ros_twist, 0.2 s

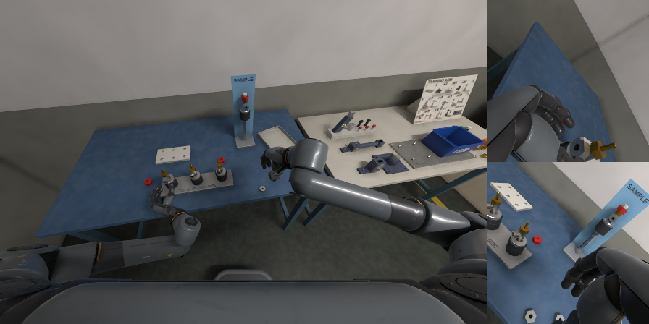R 462 -99 212, 0 1 -100, 93 37 0, 43, tips 17 17 123, 26 77 124, 6 76 124, -13 40 67. L 456 328 96, 98 18 -1, 18 -93 31, 39, tips 17 -19 124, 26 -74 124, 6 -75 124, -13 -41 67. Base. Head 0 52. Camera 126 0 696, 62 0 -79, 0 -100 0

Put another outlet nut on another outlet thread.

right_twist: {linear: {x: 0.000, y: 0.000, z: 0.000}, angular: {x: 0.00, y: 0.00, z: 0.00}}
right_gripper: {position: 0.043}
right_thumb: {thumb_x: 0.000, thumb_y: 0.000, thumb_z: 0.000}
right_index: {index_x: 0.000, index_y: 0.000, index_z: 0.000}
right_middle: {middle_x: 0.000, middle_y: 0.000, middle_z: 0.000}
right_ring: {ring_x: 0.000, ring_y: 0.000, ring_z: 0.000}
left_twist: {linear: {x: -0.048, y: 0.000, z: 0.107}, angular: {x: -0.08, y: -0.03, z: 0.00}}
left_gripper: {position: 0.039}
left_thumb: {thumb_x: 0.000, thumb_y: 0.000, thumb_z: 0.000}
left_index: {index_x: 0.000, index_y: 0.000, index_z: 0.000}
left_middle: {middle_x: 0.000, middle_y: 0.000, middle_z: 0.000}
left_ring: {ring_x: 0.000, ring_y: 0.000, ring_z: 0.000}
cmd_vel: {linear: {x: 0.000, y: 0.000}, angular: {z: 0.00}}
head: {pan: 0.00, tilt: 0.00}
